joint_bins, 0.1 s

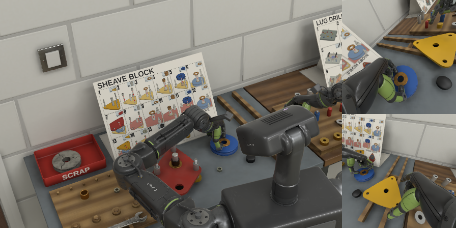R joints 91 77 -78 106 -75 56 -150, 478 -270 90, -7 51 -86, 99 15 1, 69, tips 15 -10 124, 15 104 124, 6 44 74, -10 40 66, -22 39 60. L joints 86 25 -81 91 77 -58 43, 528 -36 18, -16 -26 -95, -86 51 1, 23, tips 16 -20 107, 17 -72 108, 6 -44 66, -10 -42 59, -21 -40 53. Torso joints 303. Base. Camera -752 471 1178, 78 -19 -60, -28 -96 -5

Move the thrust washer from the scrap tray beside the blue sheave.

128 128 128 128 128 128 128 184 128 128 128 128 128 128 128 128 128 128 128 128 128 128 128 128 128 128 128 128 128 128 22 128 128 128 128 128 128 128 128 128 128 128 128 128 128 128 128 128 128 128
